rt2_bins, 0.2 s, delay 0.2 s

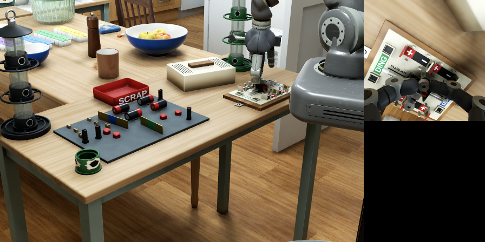R 350 -318 812, 1 -4 -100, 11 -99 4, 16, tips 0 -21 158, 30 124 157, 0 18 161, -30 123 159. Base. Camera -20 1280 1403, 34 -84 -42, -93 -37 1

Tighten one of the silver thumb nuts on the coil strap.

0 128 128 128 128 128 127 255 128 138 122 128 124 131 128 113 118 128 123 132 128 128 128
